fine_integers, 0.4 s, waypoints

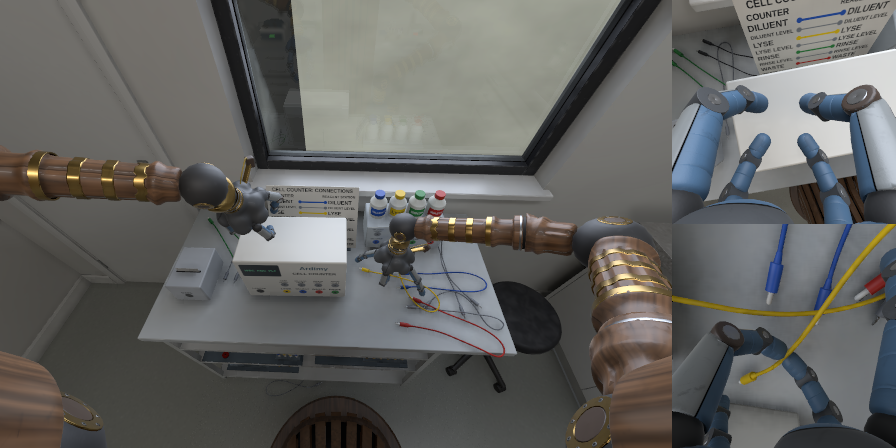R 595 -190 864, 0 0 -100, -85 53 0, 0, tips 0 -9 165, 127 0 171, -1 11 165, -127 0 171. L 617 212 1164, 49 -10 -87, 45 -82 35, 56, tips 0 37 179, 38 -1 179, 0 -38 179, -38 0 179. Base. Head 0 50. Camera 115 1 1741, 64 0 -77, 0 -100 0
59534,-19022,86443,-15287,27434,59,23,0,-887,16479,12716,-8,17114,-86,1095,16522,-12703,11,17104,61727,21181,116354,27032,8011,6646,5559,0,3748,17881,3755,-59,17923,-6,-3771,17892,-3786,14,17872,0,0,0,13,8743

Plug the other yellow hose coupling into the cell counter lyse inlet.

57786,-20115,94411,-15479,27297,41,0,0,184,15662,11695,-8,17594,32,-525,15303,-11598,11,17659,61717,21179,116358,27037,8010,6655,5557,0,3804,17896,3761,-52,17918,-5,-3761,17896,-3806,21,17876,-3,-1,0,17,8745
